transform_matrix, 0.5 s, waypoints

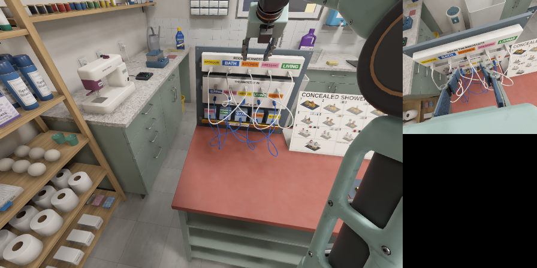R 674 64 465, 67 -2 -74, 0 -100 3, 60. Base. Camera 4 149 636, 76 13 -64, 17 -99 0
matrix: 0.741 -0.002 0.672 0.674 0.017 -1.000 -0.021 0.064 0.672 0.027 -0.740 0.465; gripper: 0.060
base: 0.000 0.000 0.000

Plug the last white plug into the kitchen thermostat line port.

matrix: 0.741 -0.002 0.671 0.648 0.002 -1.000 -0.005 0.066 0.671 0.005 -0.741 0.494
